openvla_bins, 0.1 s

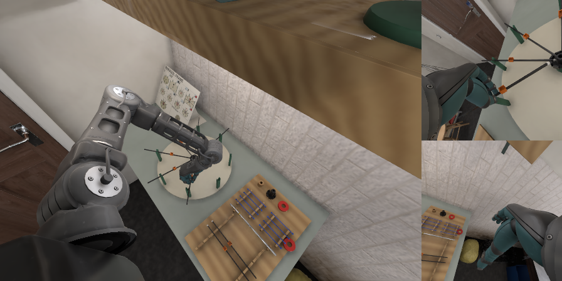R 204 246 238, 0 63 78, 92 -31 25, 96, tips 15 -12 123, 21 106 124, 4 106 125, -13 107 122. L -95 186 784, -1 79 61, 100 3 -2, 0, tips 15 -38 124, 24 -52 125, 6 -53 125, -10 -42 56. Base. Camera 1640, 0 -63 -78

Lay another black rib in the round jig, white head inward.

128 128 128 128 128 128 255 128 128 128 128 128 128 128 128 128 128 128 128 127 127 132 128 129 129 0 128 128 128 128 128 128 128 128 128 128 128 128 128 128 128
